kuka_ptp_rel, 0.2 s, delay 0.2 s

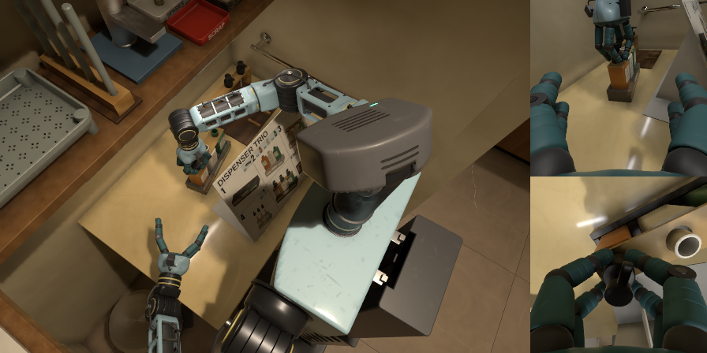R joints 68 25 -83 80 71 -84 160, 511 -98 138, 0 0 -100, -27 -96 0, 11, tips 19 -13 130, 19 14 131, -19 14 131, -19 -13 130. L joints 5 58 -50 104 -4 31 122, 408 98 164, 44 -90 -7, -89 -43 -13, 112, tips 19 66 131, 19 -66 131, -19 -66 131, -19 66 131. Torso joints 808. Base. Camera 85 240 1099, 20 -40 -90, -85 -52 4

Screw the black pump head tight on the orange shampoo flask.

R: PTP_REL {A1 0.81, A2 -0.12, A3 -1.04, A4 -0.33, A5 0.92, A6 0.53, A7 -21.12}
R: GRIP(23.6)
R: SET_thumb({thumb_x -0.4, thumb_y -5.7, thumb_z 0.4})
R: SET_index({index_x 0.0, index_y 5.9, index_z 0.1})
R: SET_middle({middle_x 0.0, middle_y 6.2, middle_z 0.0})
R: SET_ring({ring_x 0.0, ring_y -5.7, ring_z 0.4})
